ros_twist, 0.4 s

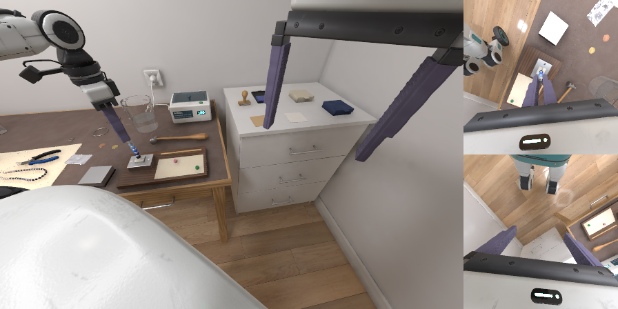R 369 51 309, 0 0 -100, 0 100 0, 128. L 274 542 156, 0 0 -100, 21 98 0, 12. Camera 139 46 450, 60 40 -69, 55 -83 0

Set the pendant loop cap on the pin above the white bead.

right_twist: {linear: {x: 0.000, y: 0.000, z: 0.000}, angular: {x: 0.00, y: 0.00, z: 0.00}}
right_gripper: {position: 0.128}
left_twist: {linear: {x: 0.000, y: 0.000, z: 0.000}, angular: {x: 0.00, y: 0.00, z: 0.00}}
left_gripper: {position: 0.027}
